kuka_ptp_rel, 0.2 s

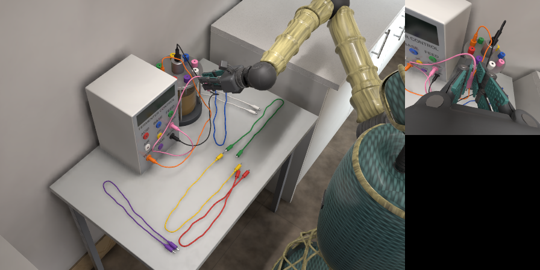R joints 125 59 74 137 -126 -89 -90, 665 -242 279, 82 -22 -53, -23 -97 5, 12. Torso joints 460. Base. Camera 357 805 1283, 19 -62 -76, -95 -31 2

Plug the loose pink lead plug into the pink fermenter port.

PTP_REL {A1 0.46, A2 2.05, A3 -2.36, A4 -0.90, A5 -11.15, A6 -2.77, A7 1.64}
GRIP(0.5)
